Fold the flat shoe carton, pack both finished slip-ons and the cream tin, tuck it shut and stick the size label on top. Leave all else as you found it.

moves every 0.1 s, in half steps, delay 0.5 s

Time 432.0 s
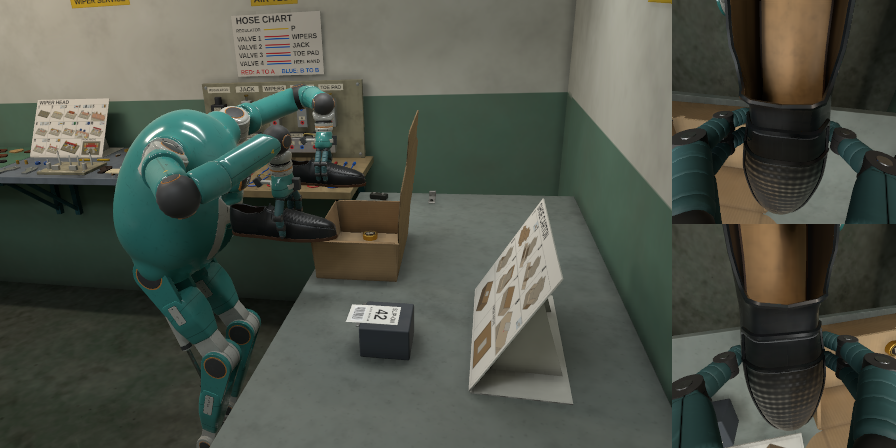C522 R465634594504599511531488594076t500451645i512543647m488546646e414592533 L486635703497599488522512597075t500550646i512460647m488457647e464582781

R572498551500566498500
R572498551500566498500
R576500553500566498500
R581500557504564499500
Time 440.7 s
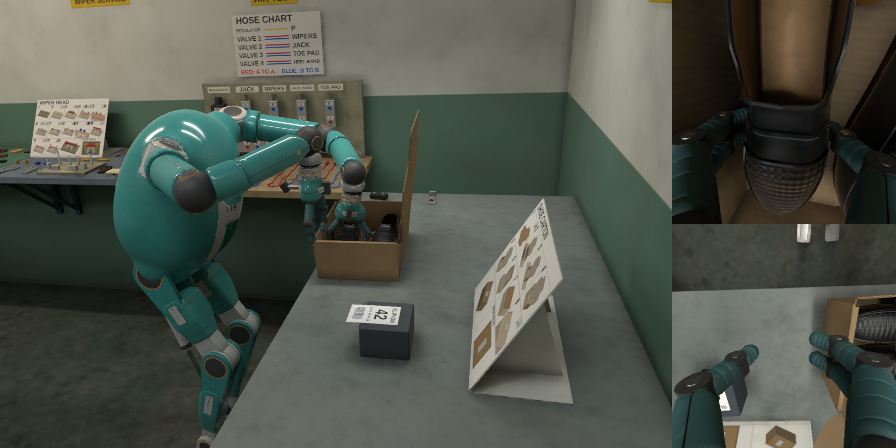C522 R482635577500600500521500598052t500465645i512534646m488534647e421591536 L503674642488599502598512484075t500550646i512460646m488457647e489606712

Lt500501500i500498500m500498500
Lt500502500i500497500m500497500
Lt500504500i500497499m500496499
L498504501500500500500t500504500i500491499m500493499
Lt500502500i500489499m500492499
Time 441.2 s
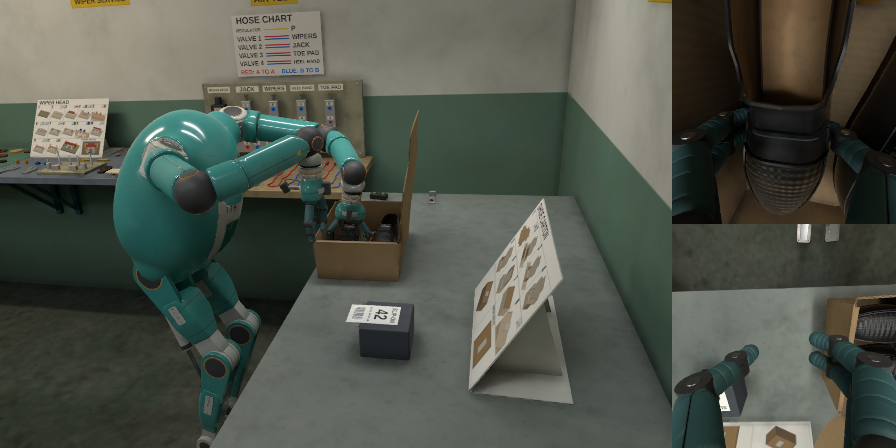C522 R482635577500600500521500598052t500465645i512534646m488534647e422591536 L503674642488599502598512484076t500551645i512460647m488457647e489606712

Lt500498500i500488499m500492499
Lt500497500i500489499m500493499
Lt500497500i500489499m500493499
L496502501m500494500
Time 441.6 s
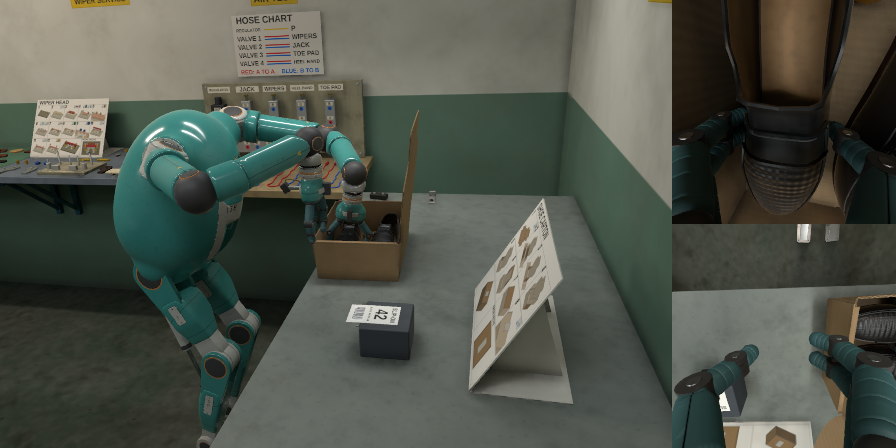C522 R482635577500600500521500598052t500465645i512534646m488534647e422591536 L503674642488599502598512484081t500554645i512457647m488455647e489606712

Li500491499
L496490501i500491499
L496470501
L498444501t500502500i500492499
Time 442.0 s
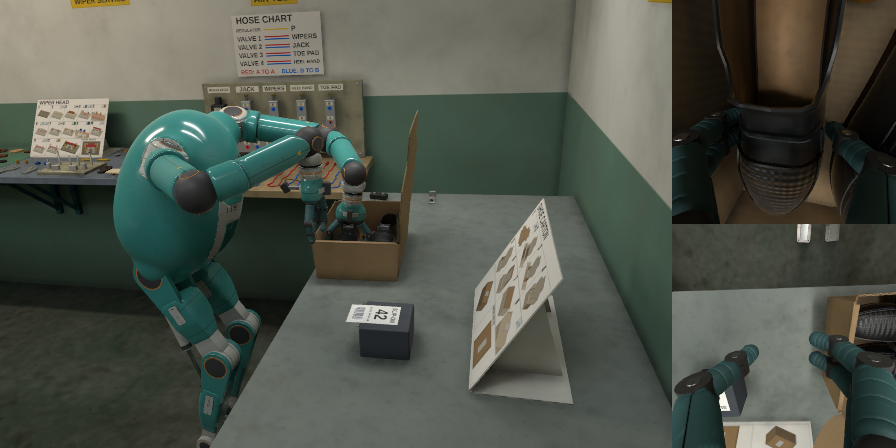C522 R482635577500600500521500598052t500465645i512534646m488534647e422591536 L503675642488599501598512484084t500552645i512452647m488450646e489606712

L498426500t500502500m500501500
L498412500m500503500
L500402500i500498500e504442501
L502394500i500503500
L502390500i500506501
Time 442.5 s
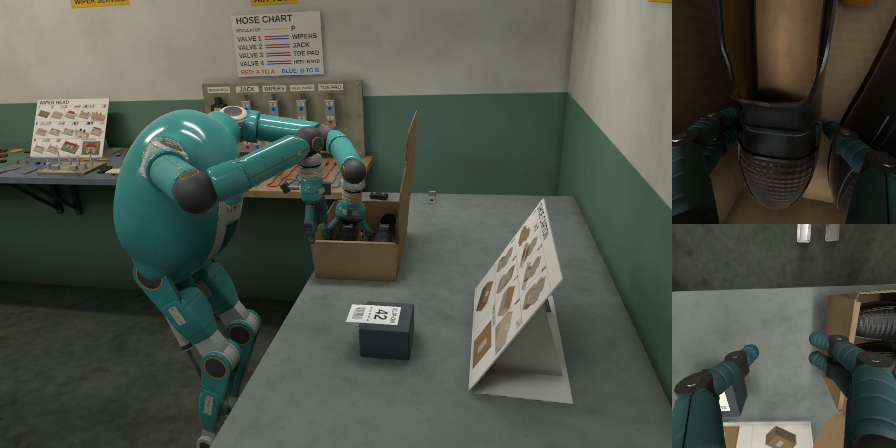C522 R482635577500600500521500598052t500465645i512534646m488534647e422591536 L503670642488599501598512484088t500551645i512446647m488445647e489603713

L505414524502486500500t500498500i500506500m500504500
L509458566505460497500i500506500
L512492595505442497500t500497500i500505500m500505500e499486598
L512502602505436497500i500506500m500504500
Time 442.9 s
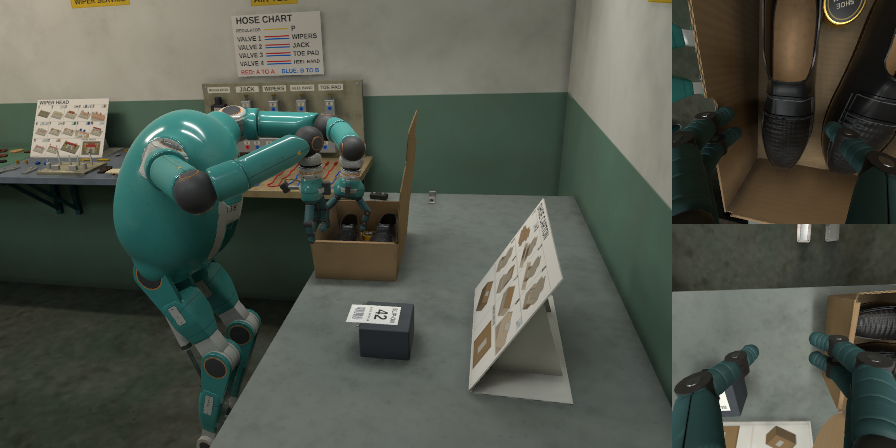C522 R482635577500600500521500598052t500465645i512534646m488534647e421591536 L502653642488599501598512485091t500552645i512441646m488447647e490595714

L510500601505436497500t500498500i500506500m500505500
L510500601505436497500t500498500i500506500m500504500
L511500599505436497500t500492500i500506500m500505500
L511500599505436495500t500497500i500505500m500505500e468484589
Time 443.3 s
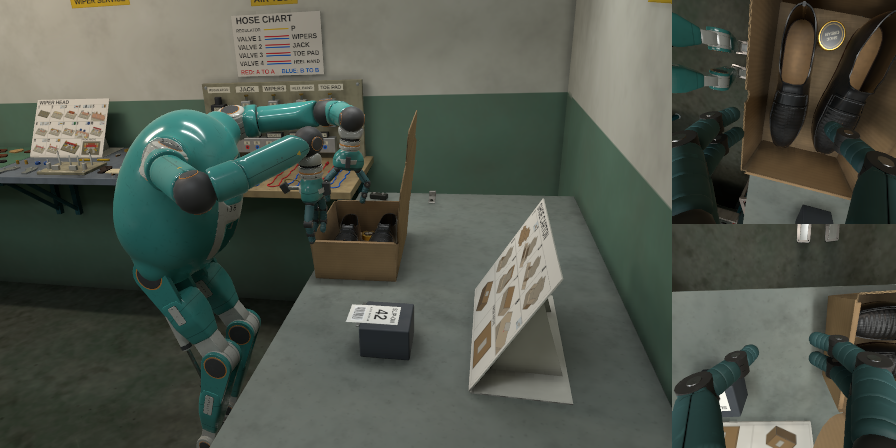C522 R482635577500600500521500598052t500465645i512534646m488534647e421591536 L503635651490599501599510505084t500551645i512448646m488451646e490585726

L511500599505438495500t500491500i500505500m500505500e463482586
L511500599503436497500t500498500i500505500m500505500e458486580
L510500593503440497500t500496500i500505500m500505500e456486572
L510500587505446497500t500495500i500505500m500504500
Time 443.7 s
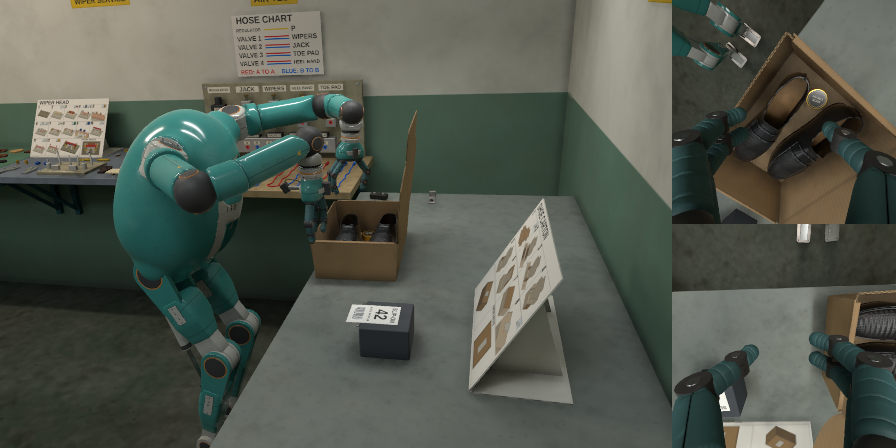C522 R482635577500600500521500598052t500465645i512534646m488534647e421591536 L506635671493600499588507546077t500549645i512454646m488455646e487584743

L508500570504456499500i500504500m500504500
L507500549502468499500t500495500
L504500528502482499500t500495500i500504500m500505500
L502500511t500499500i500500501m500501500
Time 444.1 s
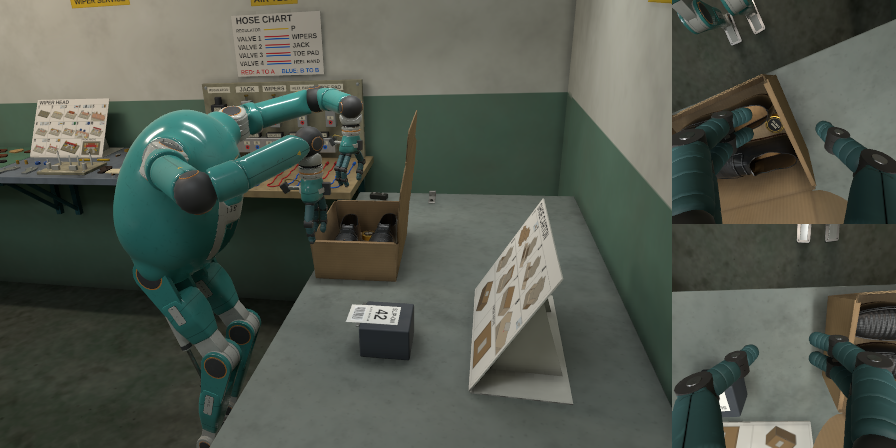C522 R482635577500600500521500598052t500465645i512534646m488534647e422591536 L508635693497600498556503583064t500542646i512460646m488460646e479581762

L501500502500498500500i500500501
Lt500501500i500499500
hold
hold
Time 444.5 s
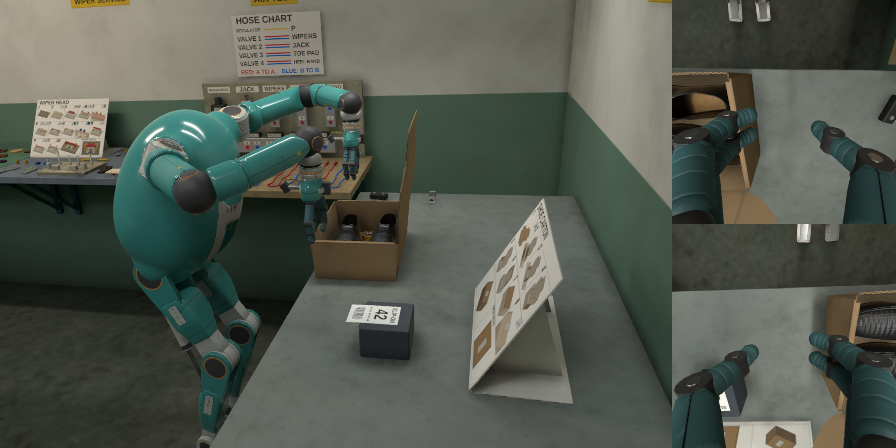C522 R482635577500600500521500598052t500465645i512534646m488534647e421591536 L510635709500600499525501597055t500537646i512465646m488465647e472579773

R500498500 L500498498
R500482500500500498500e497498503 L500482500500500498500e498506500
R500458500499500496500e496488509 L500458500499500496500e494504501
R500442500499500496500e492476515 L500444502499500496500e491498496
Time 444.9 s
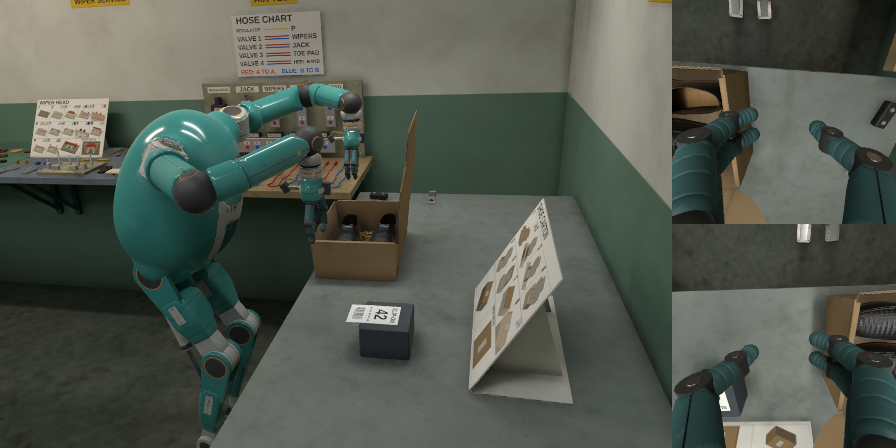C522 R482635577500600500521500598052t500465645i512534646m488534647e421591536 L511635710500600500521500598053t500536646i512466647m488466647e471579774

R498450501e493476519 L498450501e490498489
R500460500e492478523 L500460500e487498485
R502482499500500502500e491486527 L502482499e486506480
R502506500501500504500e497504522 L502508499501500504500e492522482
R500516500e503514511 L500518500e500524490
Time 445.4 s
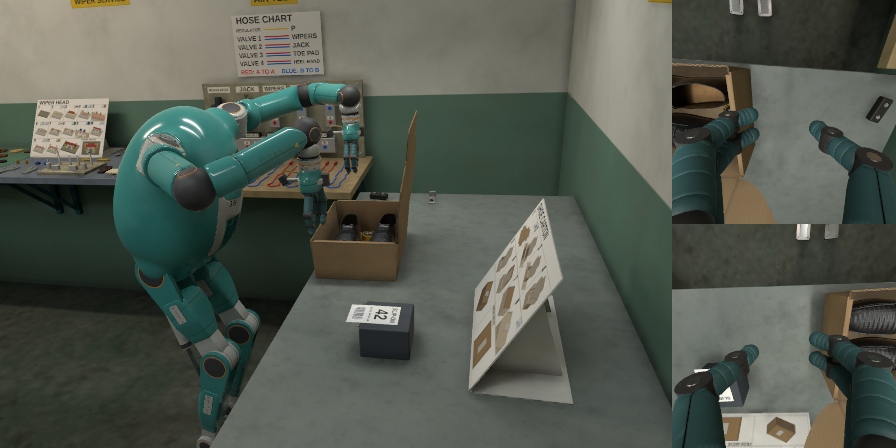C522 R482628577502600500521500598052t500465645i512534646m488534647e421590537 L511628710502600499522500598053t500536646i512465647m488466647e470579774

R500514500
hold
hold
R514482495503500497500e500480500 L516482504494500499500
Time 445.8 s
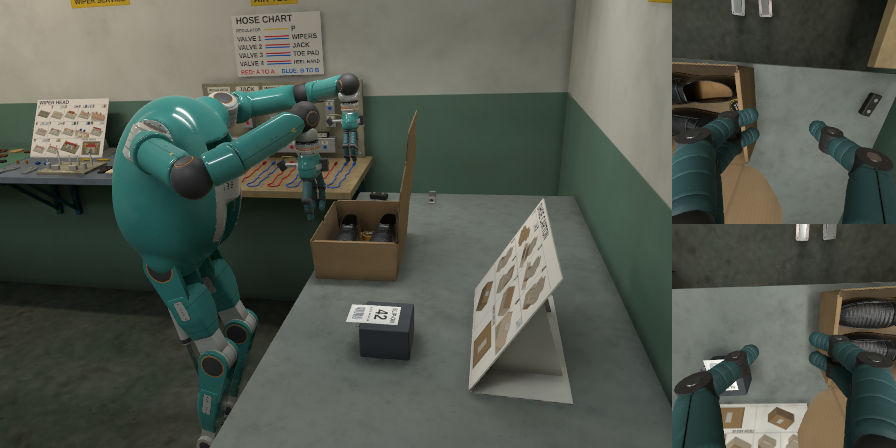C522 R482620577502600500521500598052t500465645i512534646m488534647e419585542 L511621710502600499522500598053t500536646i512465647m488466647e467579771

R534468488508498492500e500464498 L535466507489500495500
R554450480514498485500e500450498 L555448509482500491500
R568440475519496480500e507460504 L569440511476502490500
R580432474521486472500e512476509 L582432510469512482500
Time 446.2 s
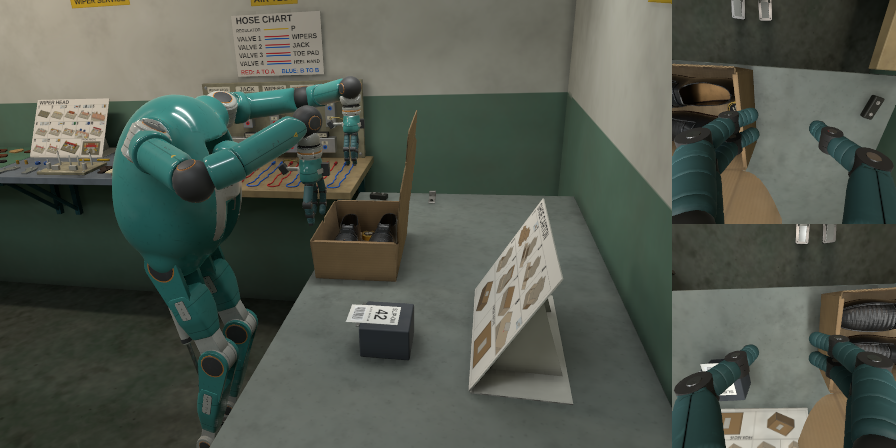C522 R482623577500600500522500598052t500465645i512534646m488534647e419587543 L510623710500600500522500598053t500536646i512465647m488466647e467582770

R584440475519476465500e516488512 L585438504469524476500
R579458478516464461500 L580458501470534470500
R570472482512454458500 L571474497473542467500
R561490486508450459500 L559492494478548464500
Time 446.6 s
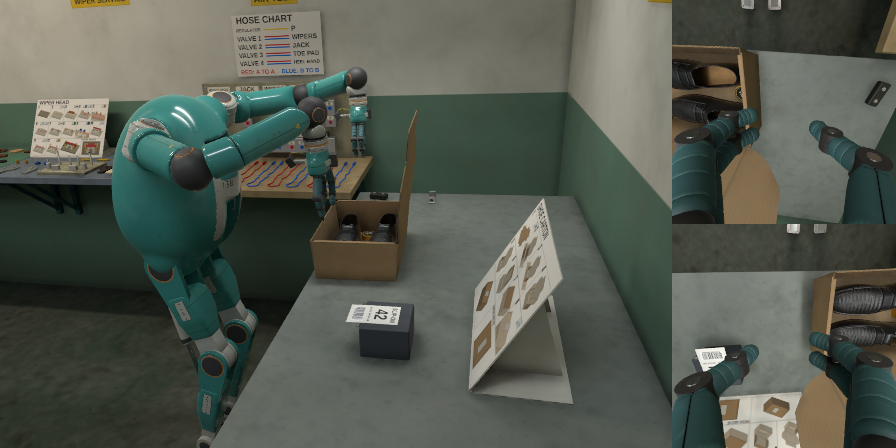C522 R491615574508599508520490598052t500465645i512534646m488534647e420580543 L520615711504599489522510597053t500536646i512465647m488466647e467580770

R554496489504450458500 L553498492480550462500
R549500491502450457500 L549502491480550462500
R547504491502450459500 L546504491482550465500
R543506492502456466500 L541506492485544468500
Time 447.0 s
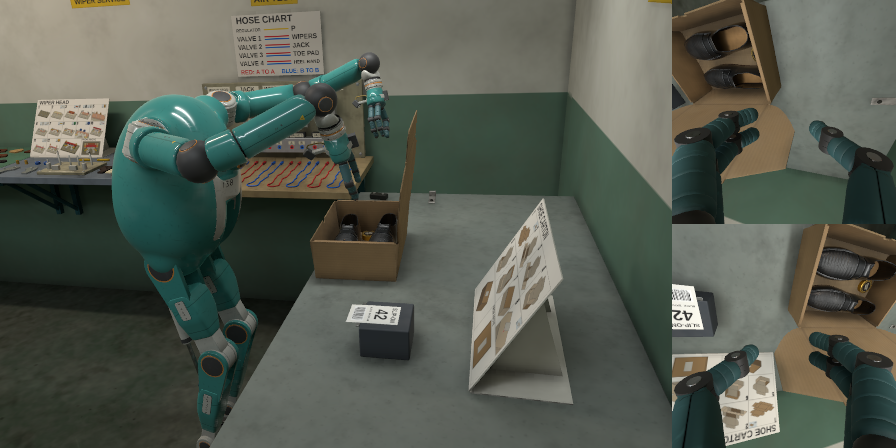C522 R511603569531591529487474596052t500465645i512534646m488534647e424578546 L540603711517591461550526583053t500536646i512465647m488466647e469579767

R537502493501464469500 L535504492488536472500
R526500496499474477500 L526502494493526480500
R515500497499482485500 L515502496495518486500
R507500498 L507500498
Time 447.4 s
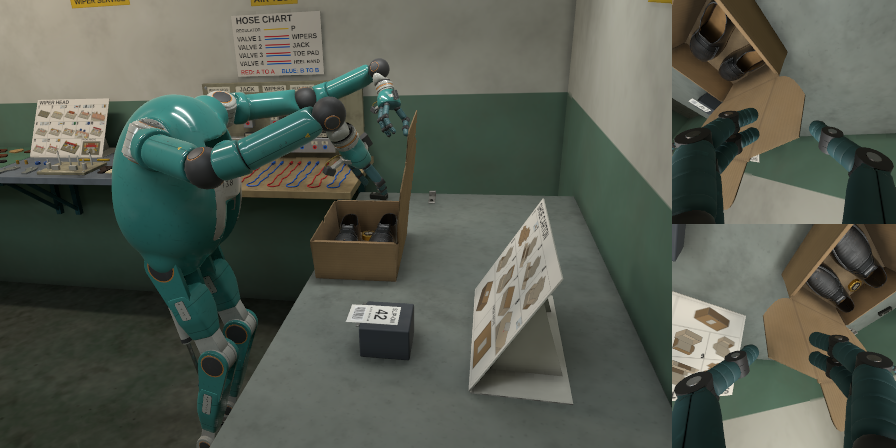C522 R521603567542580544450480584052t500465645i512534646m488534647e426582548 L549603709521579443579520557053t500536646i512465647m488466647e470583765

R502500499499498498500
hold
hold
R509516514 L506516485500502500500
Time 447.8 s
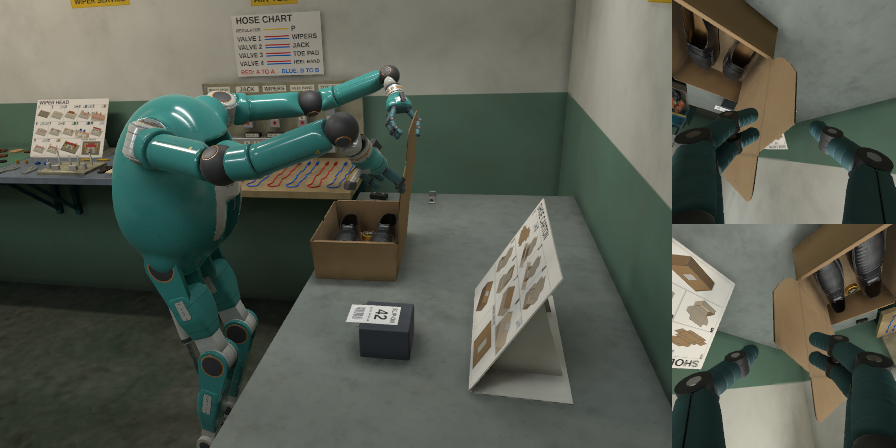C522 R528604566544570556426492567052t500465645i512534646m488534647e434582556 L557603707518570431594508532053t500536646i512465647m488466647e475584756

R520534528500498500500t500505500i500497500m500496500 L510534467t500495500i500503500m500503500
R526546535t500503500 L512544458500504500500t500497500
R526544537500498500500t500509500i500491500m500491500 L512544458t500491500i500509500m500509500
R517538533t500512500i500488500m500488500 L505534464t500488500i500512500m500512500
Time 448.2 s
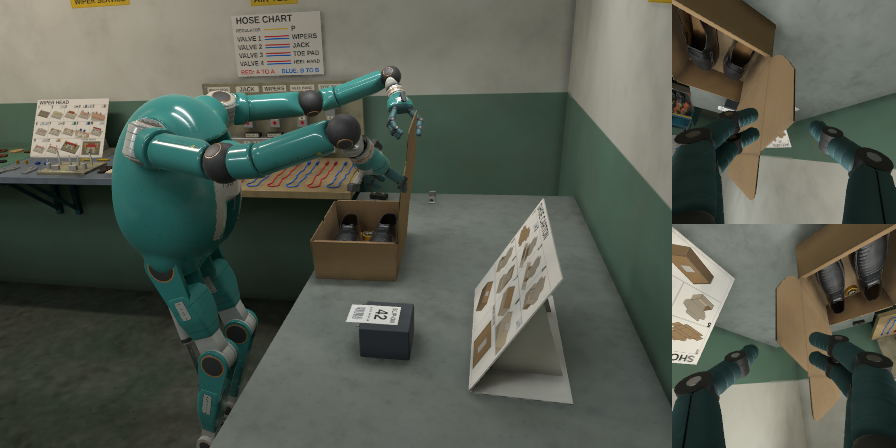C522 R528604566544570556426493567052t500465645i512534646m488534647e434581556 L557603706518570431595508532053t500536646i512465647m488466647e475584755

R504526528t500505500i500495500m500494500 L496524474t500495500i500505500m500505500
R494512517500504500500t500505500i500495500m500494500 L490510489500498500500t500494500i500505500m500505500
R487502509500506500500t500505500i500495500m500494500 L486502499500496500500t500495500i500505500m500505500
R485500504500506500500 L485498501500492500500
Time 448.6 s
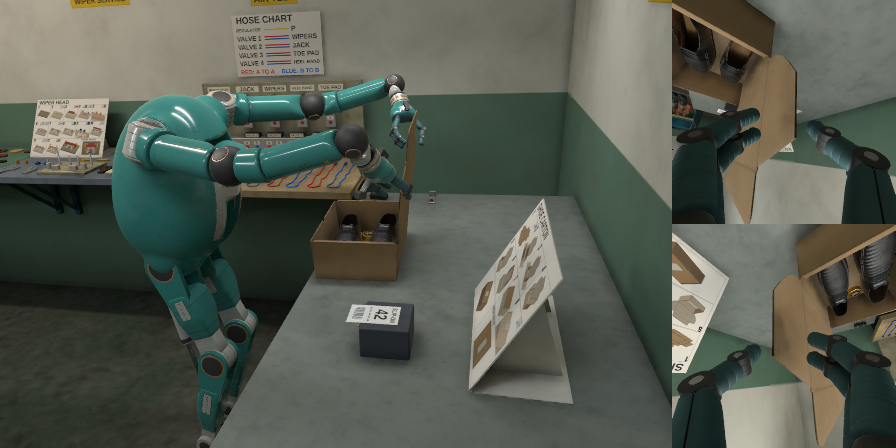C522 R533611572543570557425493566047t500468646i512532646m488531647e437584559 L559611699516570430595508529048t500533646i512468647m488468647e476586750

R484500506500508500500t500505500i500495500m500494500 L484498500500492500500t500494500i500505500m500505500
R486498507500508500500t500505500i500495500m500494500 L484498500500492500500t500494500i500505500m500505500e485508535
R486498509500512500500t500505500i500495500m500494500 L484498498500488500500t500497500i500505500m500505500
R479500518498526501500t500499500i500495500m500494500 L475496494504474501500t500501500i500505500m500505500
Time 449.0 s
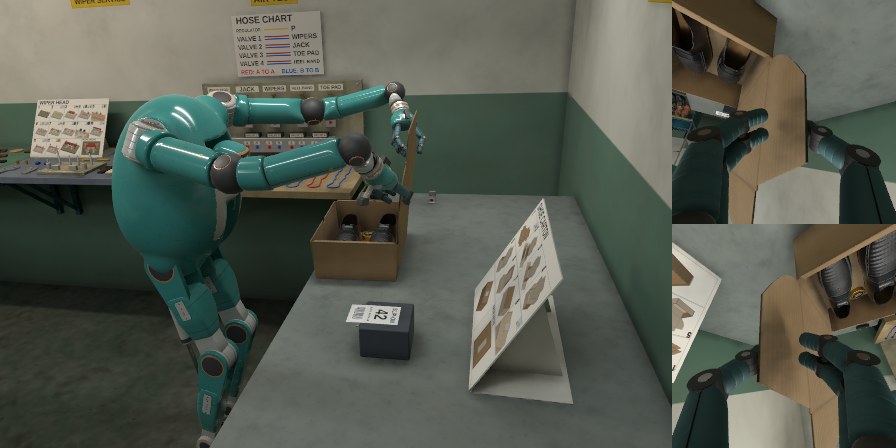C522 R533616577544570556426493567029t500476646i512523647m488522647e437589560 L558615695517570431595507530030t500524646i512476647m488477647e476590749

R471498528495540505500t500498500i500495500m500494500 L464496487508458502500i500505500m500505500
R467498533495550505500i500495500m500497500 L457494481508450502500i500505500m500505500
R470498540497556505500i500495500m500500499 L455496475506446501500i500505500m500505500e480496532
R472500547497560505500i500495500e495498497 L456498469506440501500i500505500m500505500e494496509
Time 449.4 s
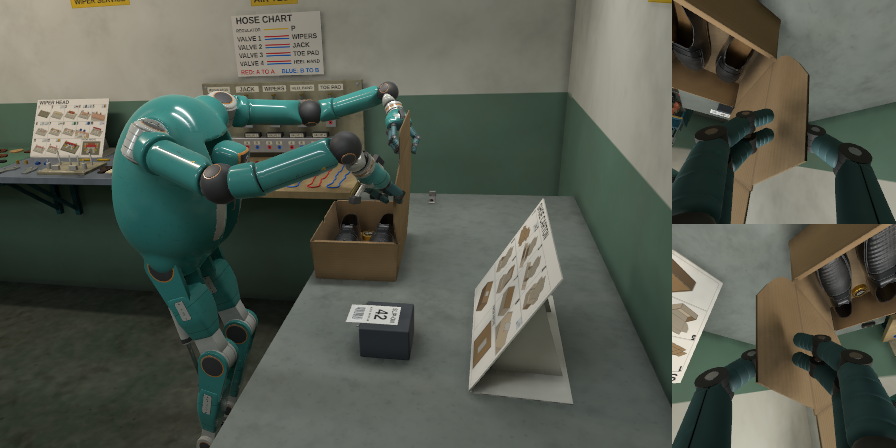C522 R530616578547570553430493571017t500482646i512517647m488515647e431593554 L555615695521570432593507537017t500517646i512482647m488483647e473593756

R477498552495564503500i500495500e521500515 L460500463506434501500i500505500m500500499e513496482
R482500557495568503500i500495500 L464498454504432501500i500505500
R490500559495568505500t500510497i500496498m500495499 L469498449503432503500t500492497i500503498m500505498
R496498561497566505500t500518493i500491495m500489496 L474498446505434503500t500484494i500508496m500512496
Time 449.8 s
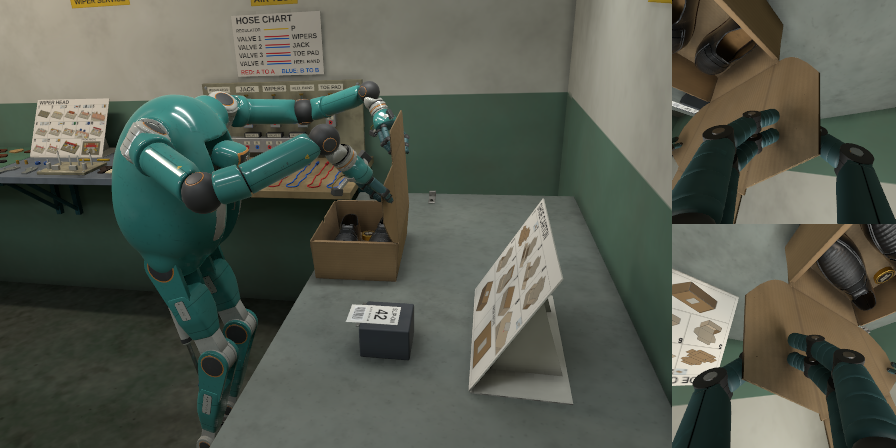C522 R525616583560574531458496590015t500479646i512511647m488511647e422595547 L548614692541574447576505565015t500520646i512488647m488488647e467594768

R492502560498556501500t500524489i500487492m500484493 L472504448503444503500t500477490i500512493m500517493
R486508556499542496500t500521490i500490494m500488494 L466510455499456498500t500478490i500512494m500514494
R477514544500526492500t500518492i500491496m500490496 L461514468496474491500t500482492m500513494
R471518534499508487500t500517492m500493497 L462518480495490488500m500511495
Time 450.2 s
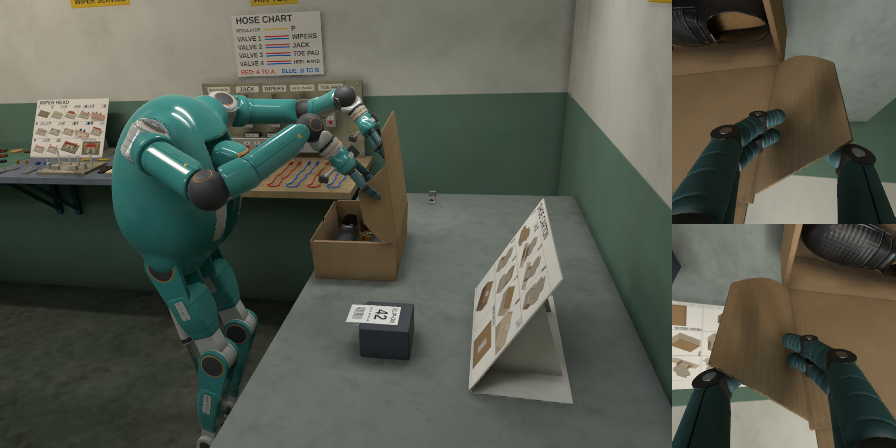C522 R521615594565576493512499599012t500479646i512505646m488510646e429595552 L539614684562576480530501595013t500522646i512494647m488489646e471593761

R480516522500500492500i500488494m500495498 L476514490498498493500i500509495m500508496
R493508513m500497499 L491506494i500511494m500507497
Rt500518492i500486493 L499502496m500506497
R500504508500498502500 L499502496
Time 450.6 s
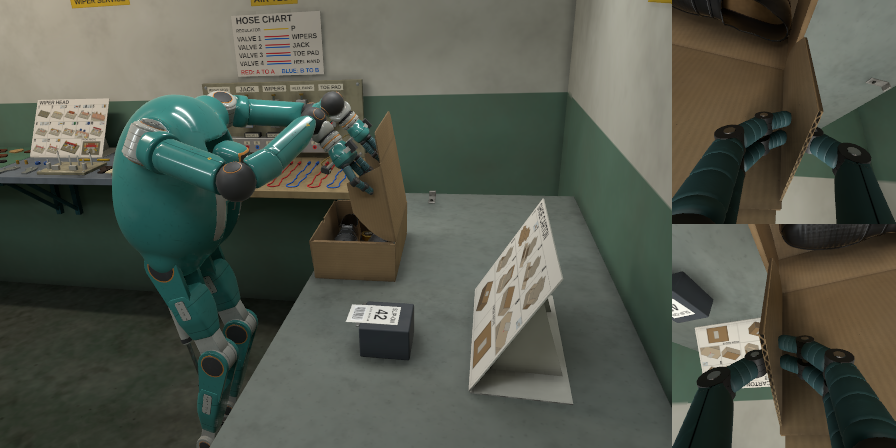C522 R518617604561574471544498590000t500486644i512502644m488501642e439596564 L532616676568573501497502600000t500514644i512499643m488498643e476595746

hold
L499502496500502500500
R494512509499494494500 L492508498498504493500
R483520510498492481500 L483518502494508482500
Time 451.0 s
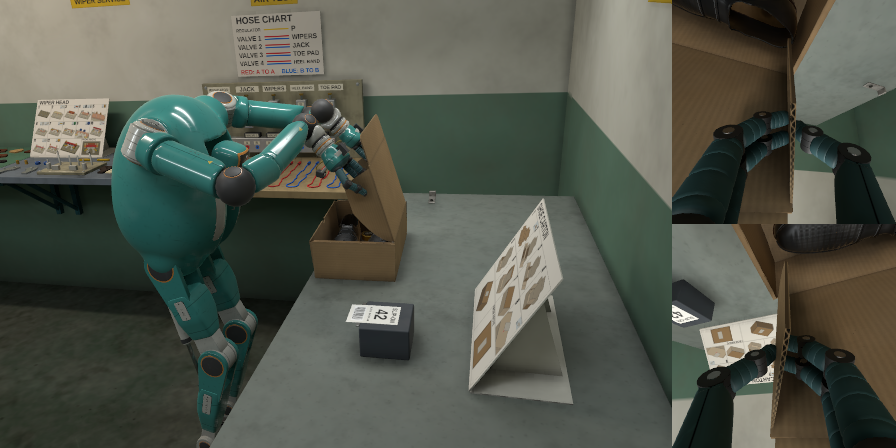C522 R515618606564571470545497589000t500486644i512502644m488500643e438598564 L529618675571571501496503600000t500514644i512499644m488500643e476597746

R473530508496490474500 L476526506494510474500
R471536507493488471500 L475532508495512470500i500513493m500505498
R476536505492488475500 L480530507498512473500
R485530503492488484500i500485492m500498499 L486524507501510480500
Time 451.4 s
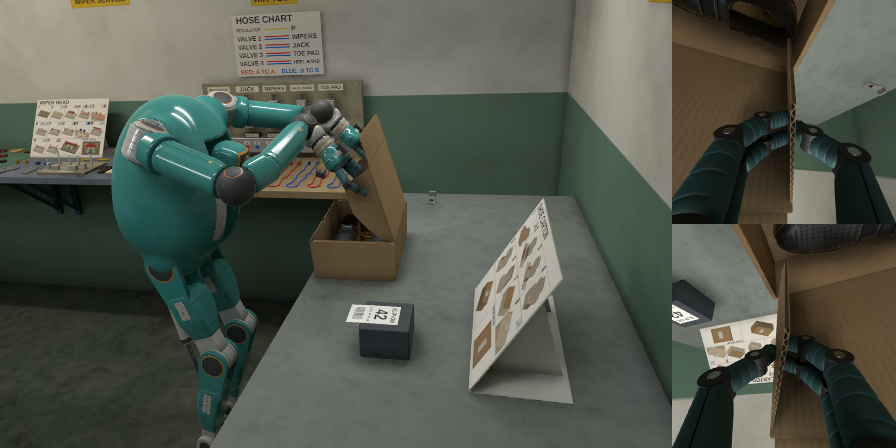C522 R515619606567569471544496590000t500486644i512502644m488500643e437599563 L529618675573569499497504600000t500514644i512499644m488500643e475598748

R493520502494492490500 L495514503501506488500
hold
hold
R501508502t500514493i500488493m500498499
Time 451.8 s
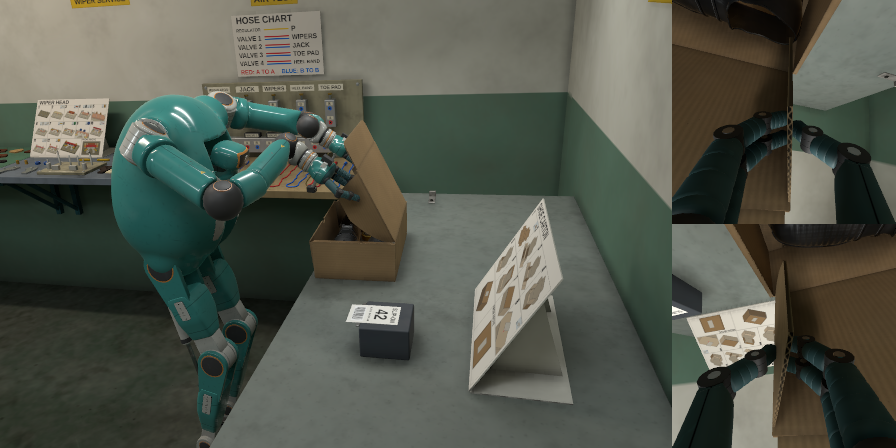C522 R509623607580553472537492592000t500486644i512502644m488500643e431605558 L524623677584554492505508600000t500514644i512499644m488499644e471603755

R496510499t500506498i500495498m500499500
R484518496497496503500t500499500i500501500m500501500
R474528496497494503500t500498500i500502500m500502500
R470532495496494501500t500497499i500504500m500503499 Lt500484493i500514492m500506497
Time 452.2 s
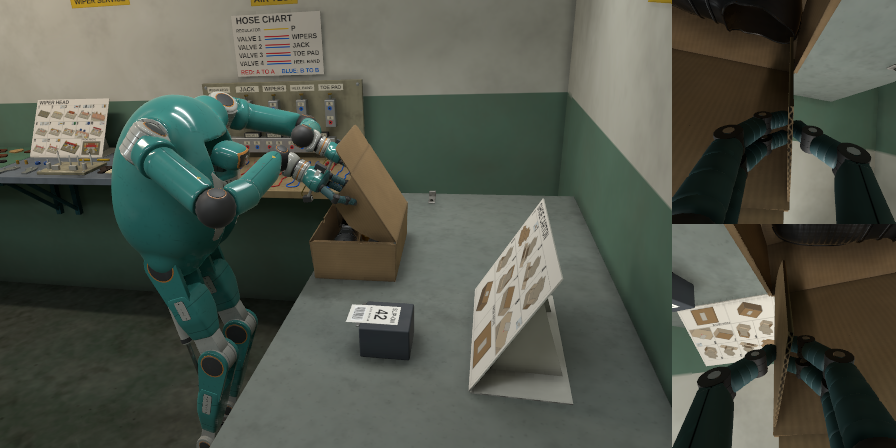C522 R508625606585546474533492594000t500486644i512502644m488500643e427608555 L522625678588547489509508599000t500514644i512499644m488499644e468606759

R475526494496494501500t500498501i500501502m500506503
R484514496t500507498i500498500m500500501
R495506497t500516495i500491497m500493498
R500502498500500500500t500521491i500487494m500486494
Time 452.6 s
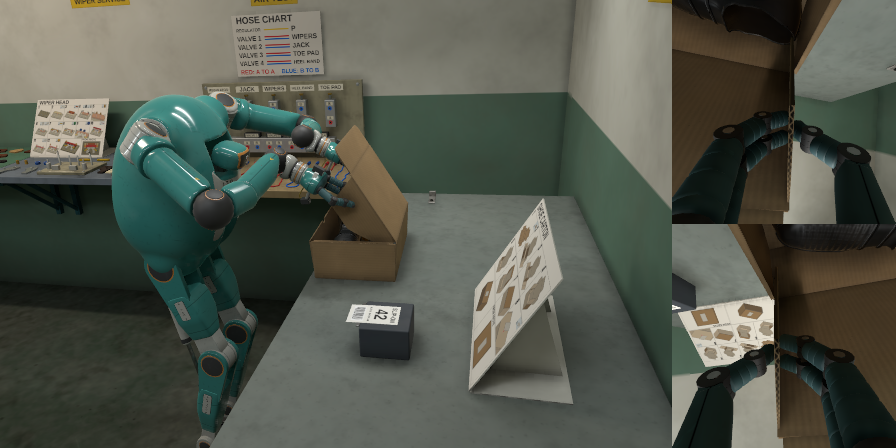C522 R504628606585547476531493595001t500483645i512503644m488502644e424609553 L522625678588547489509508599000t500514644i512499644m488499644e469606759

Ri500489494
Rt500517492i500488494m500488494 L500504498
Rm500488494
R500500500
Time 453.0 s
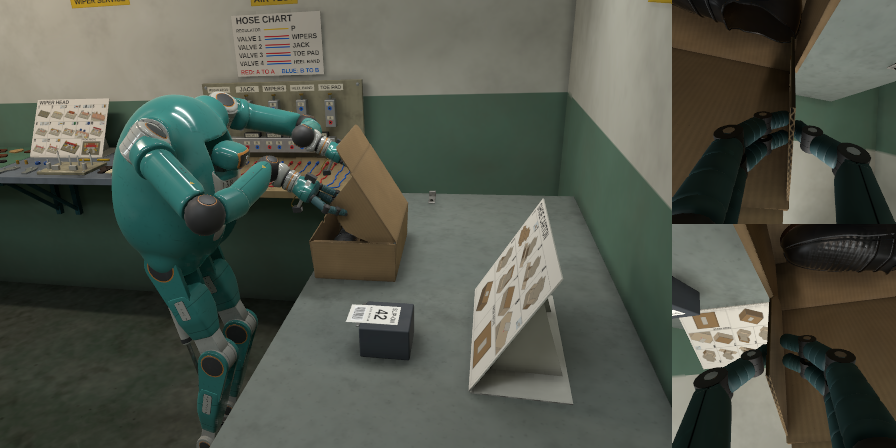C522 R501631605586546477528495596003t500484645i512503645m488505645e421610551 L523624678588547489509508599000t500514644i512499644m488499644e469606759

R498500500
R500500500 Li500515491
Lt500488495i500511493m500504498
L500502502t500496498i500504498m500501499
L499502506t500501500i500499500m500499500
L498502508t500502500i500498500m500498500
R500502500 L492504508501502502500t500499500i500499500m500500499
L475510510503506505500t500500499i500498501m500499500
